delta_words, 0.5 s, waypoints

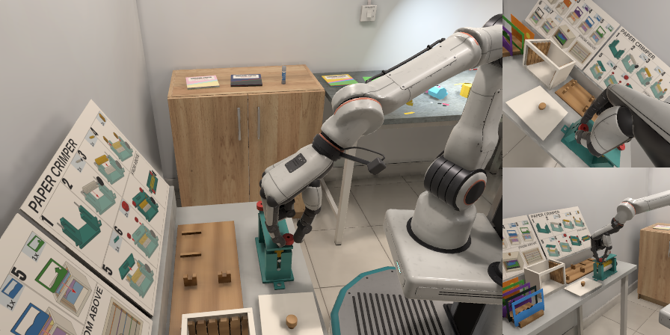R 73 551 618, 0 100 -1, -97 0 -26, 6, tips 26 47 176, 26 85 178, 9 64 89, -14 61 80, -31 59 72. Base. Camera 678, -1 53 85, 100 1 0

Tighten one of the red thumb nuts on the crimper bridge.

R left 1 up 1 away 2 tipaway 1 cw 21 close 6t504531488i503468485m500500500r500500500l501500500 B500500500
